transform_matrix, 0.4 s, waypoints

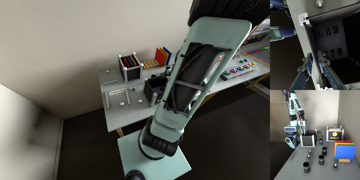R 291 -262 158, -1 0 -100, 100 0 -1, 18. Base. Head -20 52. Camera -9 109 698, 58 -21 -79, -34 -94 0
matrix: -0.002 1.000 -0.013 0.291 1.000 0.002 0.003 -0.262 0.003 -0.013 -1.000 0.158; gripper: 0.018
base: 0.000 0.000 0.000
head: -0.351 0.908

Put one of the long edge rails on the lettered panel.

matrix: 0.060 0.998 -0.012 0.296 0.998 -0.060 0.002 -0.252 0.001 -0.012 -1.000 0.222; gripper: 0.036
head: -0.349 0.908
